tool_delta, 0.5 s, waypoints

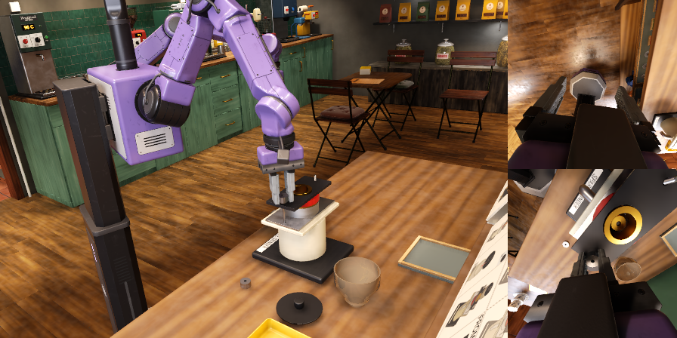R 32 431 875, 0 100 1, 98 0 21, 23. L 44 380 1590, 0 100 0, 53 0 -85, 94. Base. Camera 633, -3 38 93, 100 8 0

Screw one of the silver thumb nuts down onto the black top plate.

R500499500500499643477 L499500500 B500500500
